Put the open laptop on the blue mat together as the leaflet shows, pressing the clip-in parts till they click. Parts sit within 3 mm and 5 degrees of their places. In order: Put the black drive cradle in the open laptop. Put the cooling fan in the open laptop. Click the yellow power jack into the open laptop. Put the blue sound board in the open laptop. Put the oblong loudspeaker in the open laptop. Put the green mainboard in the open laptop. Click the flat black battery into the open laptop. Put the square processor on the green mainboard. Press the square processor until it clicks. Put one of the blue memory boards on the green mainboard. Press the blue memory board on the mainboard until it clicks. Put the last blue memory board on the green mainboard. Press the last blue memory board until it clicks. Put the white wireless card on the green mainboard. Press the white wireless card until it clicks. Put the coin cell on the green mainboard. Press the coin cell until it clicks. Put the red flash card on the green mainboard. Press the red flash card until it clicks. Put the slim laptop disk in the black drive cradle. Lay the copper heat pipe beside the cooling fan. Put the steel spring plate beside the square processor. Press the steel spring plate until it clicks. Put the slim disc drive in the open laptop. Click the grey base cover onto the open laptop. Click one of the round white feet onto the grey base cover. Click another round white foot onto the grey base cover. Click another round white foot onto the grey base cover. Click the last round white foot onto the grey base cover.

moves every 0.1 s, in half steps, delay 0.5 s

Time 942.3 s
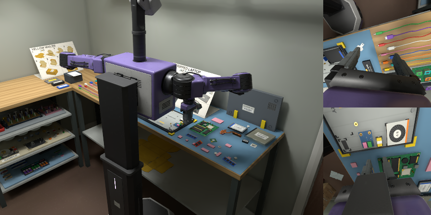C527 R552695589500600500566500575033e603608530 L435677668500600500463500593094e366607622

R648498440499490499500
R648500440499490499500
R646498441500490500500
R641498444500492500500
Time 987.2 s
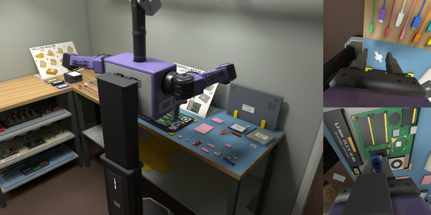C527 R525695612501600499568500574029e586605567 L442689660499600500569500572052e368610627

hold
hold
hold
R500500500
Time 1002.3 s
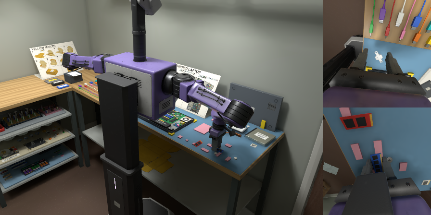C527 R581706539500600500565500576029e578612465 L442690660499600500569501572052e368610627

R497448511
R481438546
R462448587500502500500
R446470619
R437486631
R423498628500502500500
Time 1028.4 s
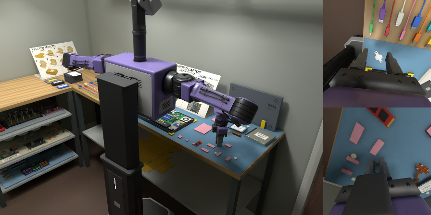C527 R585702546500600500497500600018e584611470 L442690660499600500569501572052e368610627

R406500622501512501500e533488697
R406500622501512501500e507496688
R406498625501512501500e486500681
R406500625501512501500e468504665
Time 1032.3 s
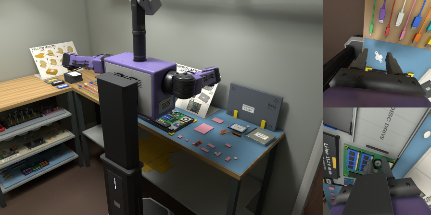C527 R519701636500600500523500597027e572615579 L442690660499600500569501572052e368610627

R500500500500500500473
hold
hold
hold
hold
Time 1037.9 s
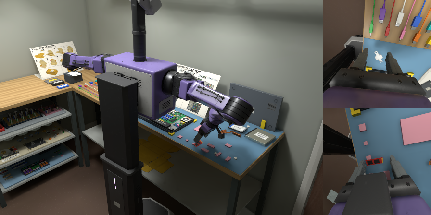C527 R560699554468589532571500571072e577608463 L442690660499600500569501572052e368610627

R500514500
hold
hold
R500502500
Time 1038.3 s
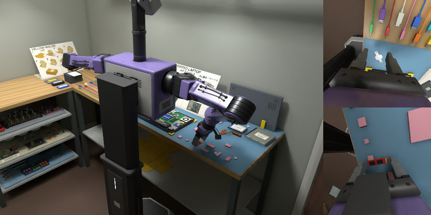C527 R558704552474593526572501570072e581609467 L442690660499600500569501572052e368610627

hold
hold
R500502500500500500481
hold
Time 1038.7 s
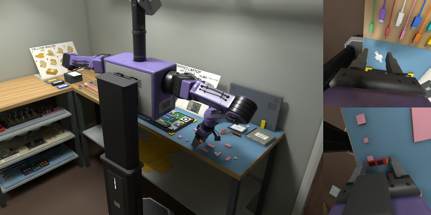C527 R558706552475594525572500570072e582609468 L441690660499600500569500572052e368610627

hold
hold
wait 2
R500492500500500500490
R503482503
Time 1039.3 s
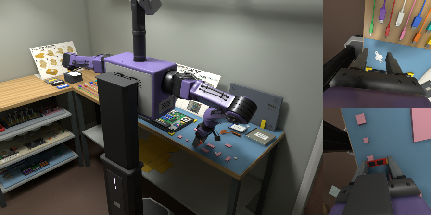C527 R558706552475594525572500570059e582609468 L441690660499600500569500572052e368610627

R512468521
R522460546
R527456582497500497500
R524456611492498494500
R491468626485498487500
R456480627482498481500
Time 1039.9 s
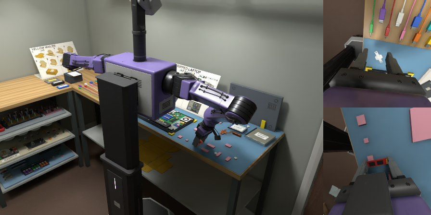C527 R558704552476594525572500570059e581609467 L442690660499600500569501572052e368610627

R421492619479498476500e572502737
R407496613479498476500e535500751
R398500610479498476500e494500757
R398500610478498477500e458496744
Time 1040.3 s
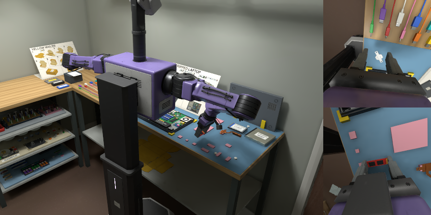C527 R562696570478595521571501570059e594610484 L442689659499600500569500572052e368610627

R398504608479498478500e428498721
R402506603482498481500e410498688 Le500500500
R417512584490498487500e416508635
R438516563
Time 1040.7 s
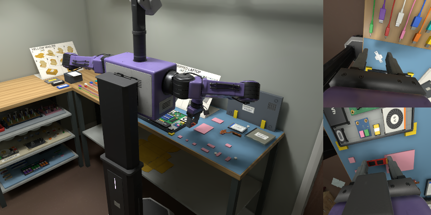C527 R549695588491599509570500571059e603610516 L442689660499600500569501572052e368610627

R466512533500498500500
hold
hold
hold
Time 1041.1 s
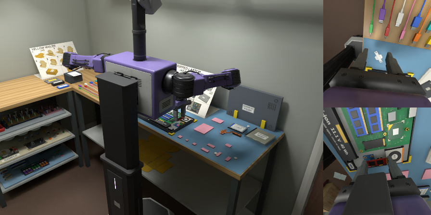C527 R532696607504600496570500572059e593610557 L442690660499600500569501572052e369609628

hold
hold
hold
hold
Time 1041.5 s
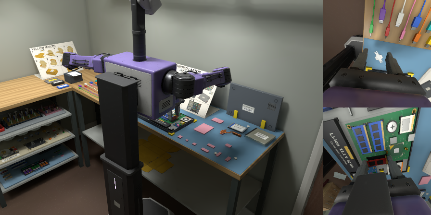C527 R526698613506600495569500572059e584611568 L442690660499600500569500572052e369609627

hold
R500500500
R499502501
R499508501501500499500
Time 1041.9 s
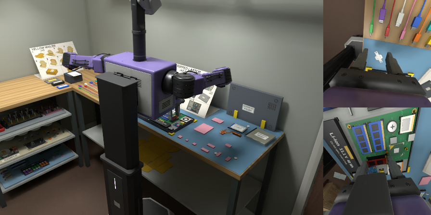C527 R526698613505600495569500572059e584612568 L441690660499600500569501572052e369609628

R499512501
R500514500
R500512500
R500510500
R500508500
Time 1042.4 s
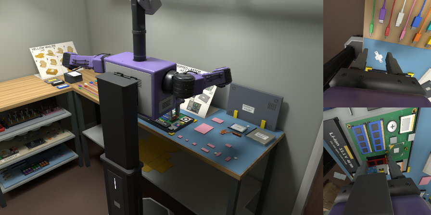C527 R526698613505600495569500572059e584612568 L442690660499600500569501572052e369609627

hold
hold
hold
R500500500500500500510
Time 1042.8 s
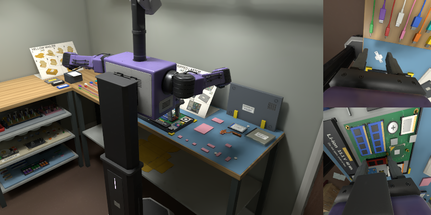C527 R526700614506600495569499572059e584613569 L442690660499600500569501572052e369609627

R500500500500500500508
hold
hold
hold
hold
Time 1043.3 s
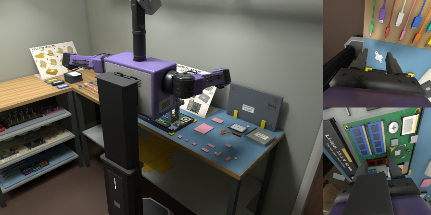C527 R526701614506600495569499572059e583613569 L441690660499600500569500572052e369609628

R501496499
R501488499
R500484500
hold
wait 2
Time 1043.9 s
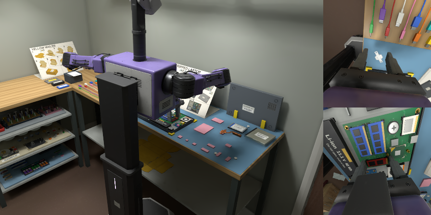C527 R526701614506600495569499572067e583613569 L442690660499600500569501572052e369609627

R500500500500500500460
R500500500500500500460
R501500499500500500460
R501500499500500500473
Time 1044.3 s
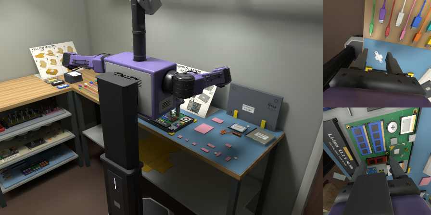C527 R526699614506600495569499572067e584612569 L441690660499600500569500572052e369609627

hold
hold
hold
hold
R500504497
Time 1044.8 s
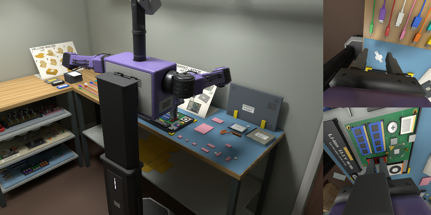C527 R526699614506600495569499572015e584612569 L442690660499600500569501572052e369609627

R501510496
R501516496
R501518499e497520500
R500520500
R500524500
R500528500
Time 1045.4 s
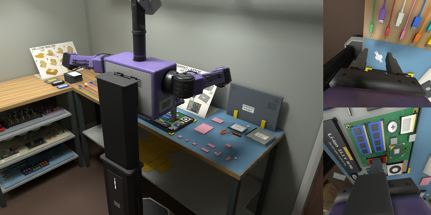C527 R526700613506600495569499572000e584612569 L441690660499600500569501572052e369609627

R500530500
hold
R500528500
R500514500
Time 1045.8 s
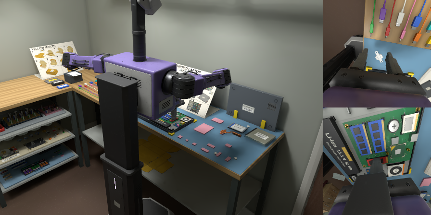C527 R526701613506600496569499572000e584613568 L441689659499600500569500572052e369610627

R500500500
R500486500
R500476500
R500476500
hold
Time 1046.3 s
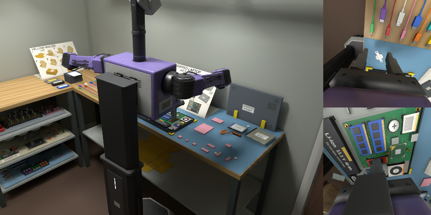C527 R526701613506600496569498572000e584613568 L441689659499600500569500572052e369610627

hold
hold
hold
hold
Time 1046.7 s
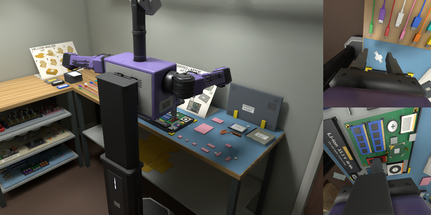C527 R526698613506600495569499572000e584611569 L441690660499600500569501572052e368610627

R520490495500500500540e514500483 L476500518
R548480489500500500540e532490464 L449500539
R592478483501500501540e555486430 L414500567
R625486476501500501540e563488408 L396500582
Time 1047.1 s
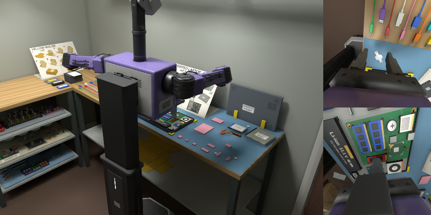C527 R526698613506600495569499572000e584610568 L442690660499600500569501572052e368610627

R647492471503500503526e567492385 L383500592
R655496470e555498385 L384500590501500499500
R656496471501500501500e545502383 L400500578
R656496471501500501500 L421500560
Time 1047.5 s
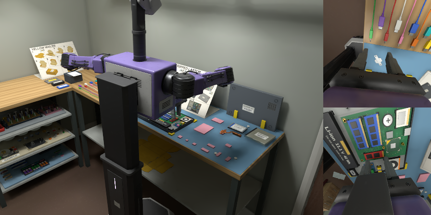C527 R531696612506600495569499572053e586610566 L436690664499600500569501572052e367610625

R655496470503500503500 L454500536
R656496468 L479500515
R656498468503500503500e508504425
R656496471e505504436
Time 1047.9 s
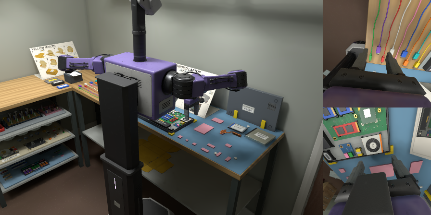C527 R560694607504600497569499572081e600608542 L414690681500600500569500572052e365612617

R653498471501498501500e501510449
R646496472501498501500
R622496476
R594498481
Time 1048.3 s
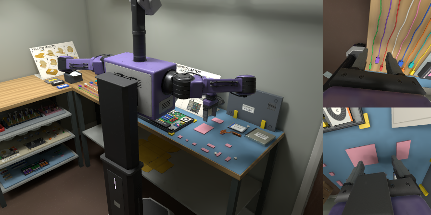C527 R584693602502600498569500572081e603608529 L408690686500600500569500572052e365612617

R554500489
hold
hold
hold
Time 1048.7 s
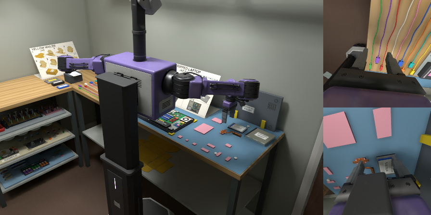C527 R614692596500600500568500573081e603609518 L408690686500600500569500572052e365611617

hold
hold
hold
hold
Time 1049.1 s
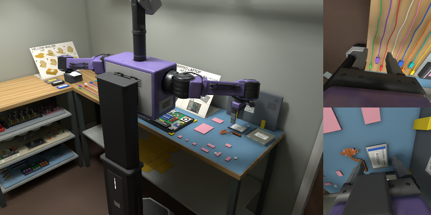C527 R621692595500600500568500573081e603609518 L408690686500600500569500572052e365611617

hold
R507514496501500501500
R516530490
R519546488
R516552490
R507546496
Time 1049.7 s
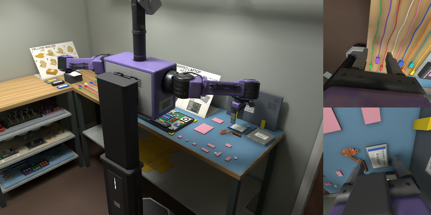C527 R621692595501600500568500573081e603609518 L408690686500600500569500572052e365611617

R503536500e498520507
R499520501
hold
hold
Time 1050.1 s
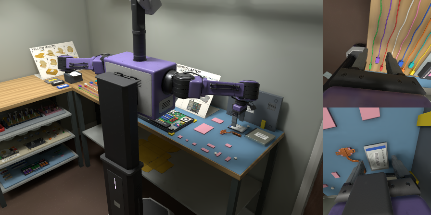C527 R623698593500600500568500573081e603610518 L408690686500600500569500572052e365611617

R501500499
hold
R501500499500500500481
hold
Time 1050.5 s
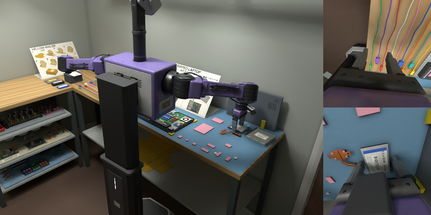C527 R624704593500600500568500573081e603614520 L408690686500600500569500572052e365612617

hold
hold
hold
R500500500500500500490
hold
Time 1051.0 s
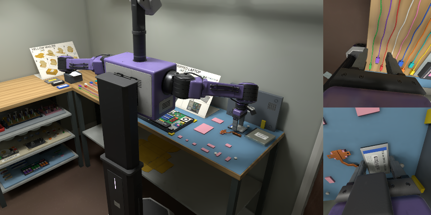C527 R624704593500600500568500573069e603614520 L408690686500600500569500572052e365612617

hold
R494472503
R482446504
R440436516 L500500500
R392450527
R358470538e501486518
R345484542e500498534
R344494543
R342498542
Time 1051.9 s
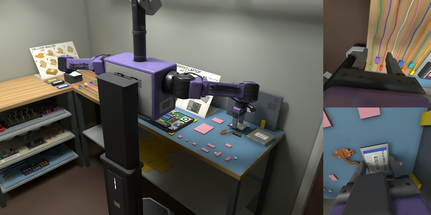C527 R621697594500600501568500573069e603611518 L408690686500600500569500572052e365612617

R344500540e492498575
R342498542501500501500e486500586
R342498542e479506593
R344498543
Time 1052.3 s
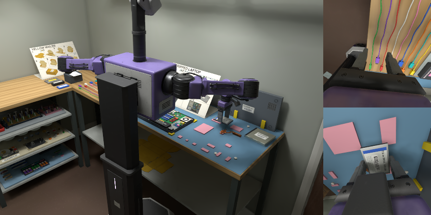C527 R595693601501600500568500573069e603609523 L408690686500600500569500572052e365612617

R345498542
R345500542e449504611
R344500540e438508611 Le500502500
R344498540e425512609
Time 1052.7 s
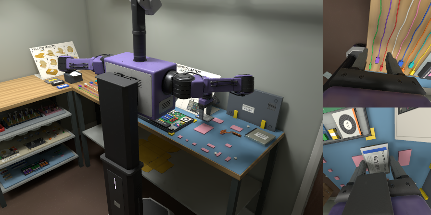C527 R570693608500600500569499573069e602608533 L408690686500600500569500572052e365612617

R345498542e414508606 Le500508500
R345496542e402510601
R345500542e393514593
R344498543e387510582
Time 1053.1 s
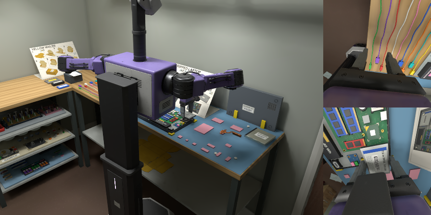C527 R539693616500600500569500573069e592609558 L408690686500600500569500572052e365611618

R345502542e377518572
R354504539e378516558
R381510532501502501500e392524541
R413518526e418522524
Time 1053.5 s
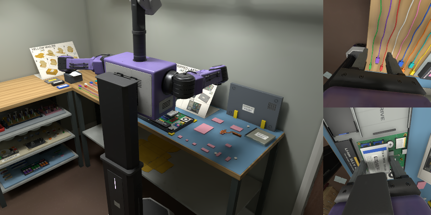C527 R511693623500600500568500573069e575611577 L408690686500600500569500572052e365612617

R455514516
hold
hold
R503500500
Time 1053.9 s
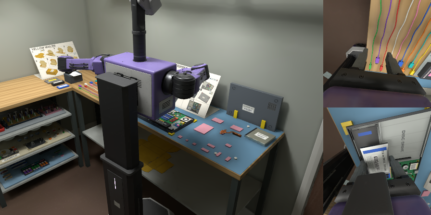C527 R485694630500600500569500573069e553614588 L408690686500600500569500572052e365612617

hold
hold
hold
hold
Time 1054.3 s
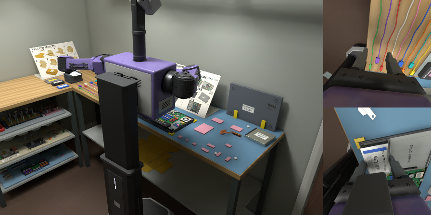C527 R479696632500600501569500572069e547616590 L408690686500600500569500572052e365612617

hold
hold
R501508499
R503518497500498500500
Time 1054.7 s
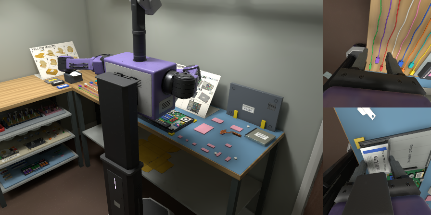C527 R479696632500600501569500572069e547616590 L408690686500600500569500572052e365612617

R503522497
R503516497
R503510497
R506508497
R506508497
R503510497
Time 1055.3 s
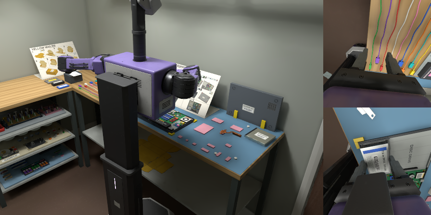C527 R479697632500600501569500572069e547616589 L408690686500600500569500572052e365612617

R500512500
R500512500
R500512500
hold
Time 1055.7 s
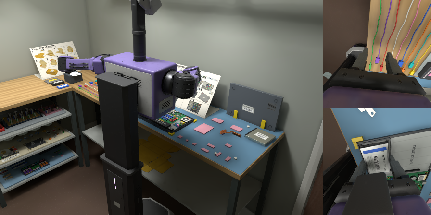C527 R480700631499600501568500573069e547618589 L408690686500600500569500572052e365612617

R500502500
hold
hold
R500502500499500499510
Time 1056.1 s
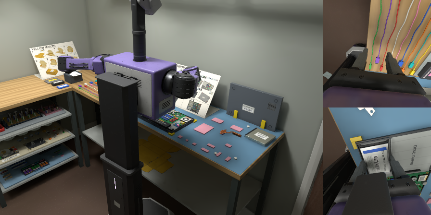C527 R480702631500600501568499573069e547618589 L408690686500600500569500572052e365612617

R500500500499500499508
hold
hold
R500492500
R500484500
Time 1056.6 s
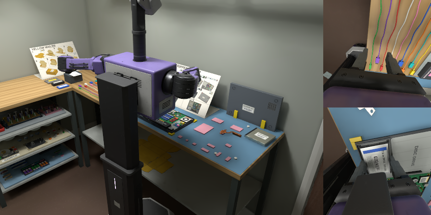C527 R480702631499600501568500573069e547619589 L408690686500600500569500572052e365612617

R500476500e510490499
R501476499e510492499
R501482499
hold
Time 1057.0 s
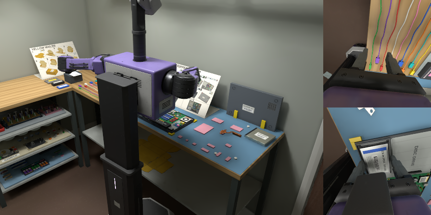C527 R480702631500600500569500573077e547618589 L408690686500600500569500572052e365612617

hold
hold
R518490493500500500460
R540480484500500500460
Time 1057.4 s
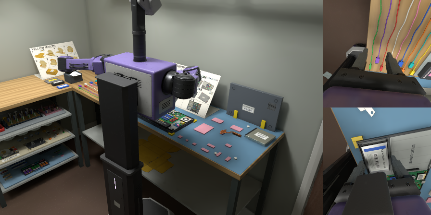C527 R480698631500600500569500573077e548617589 L408690686500600500569500572052e365612617

R580480470501500501464e584478474
R611488459e604482460
R632496449e618486444
R641498447e620480431
